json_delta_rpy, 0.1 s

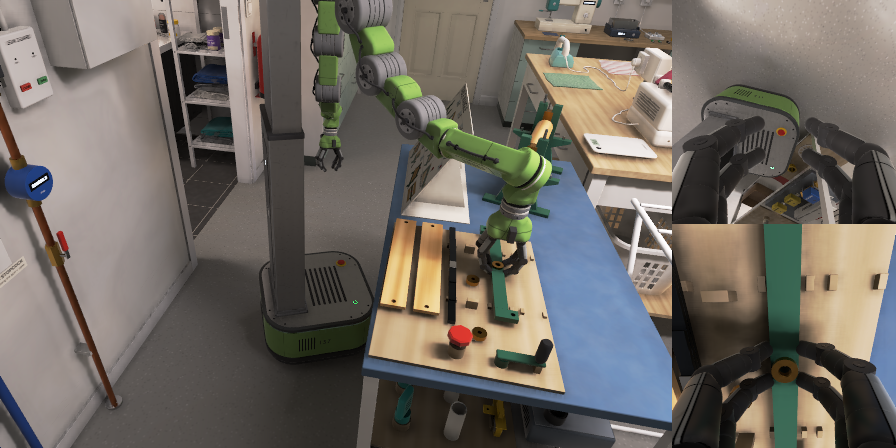R 299 -709 894, 0 1 -100, 91 -42 -1, 21, tips 19 -17 146, 18 19 146, -18 19 146, -18 -18 146. L 135 387 604, -6 -20 -98, 98 19 -10, 40, tips 18 28 147, 18 -27 147, -18 -27 147, -18 27 147. Base. Camera -276 -1438 1574, 20 80 -56, 97 -22 3

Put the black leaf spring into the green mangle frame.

{"right": {"position": {"x": 0.8, "y": -0.2, "z": -3.0}, "grip": 0.04}, "left": {"grip": 0.32}}
